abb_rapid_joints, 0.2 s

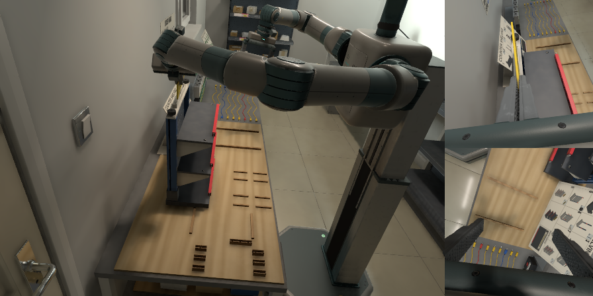R joints 107 80 -93 132 -86 88 -53, 458 -397 433, 20 5 -98, 95 25 21, 128. L joints 99 35 -97 75 -40 58 -61, 735 69 506, 5 -78 -62, -100 -5 -2, 3. Torso joints 829. Base. Camera 550 1064 861, 1 -85 -53, -100 -6 7
T_ROB_R: MoveAbsJ [107.1,79.6,-93.3,131.8,-86.3,88.5,-52.5], vmax, fine, tool0;
T_ROB_R: g_MoveTo 128.0;
T_ROB_L: MoveAbsJ [99.3,35.1,-96.6,74.7,-40.1,58.2,-60.5], vmax, fine, tool0;
T_ROB_L: g_MoveTo 3.0;
Set_torso [829.1];
Set_base [0.0,0.0,0.0];

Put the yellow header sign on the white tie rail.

T_ROB_R: MoveAbsJ [107.1,79.6,-93.3,132.0,-86.2,88.5,-52.4], vmax, fine, tool0;
T_ROB_L: MoveAbsJ [100.5,28.0,-98.7,67.7,-42.3,62.7,-59.7], vmax, fine, tool0;
T_ROB_L: g_MoveTo 0.1;
Set_base [0.1,0.0,0.0];
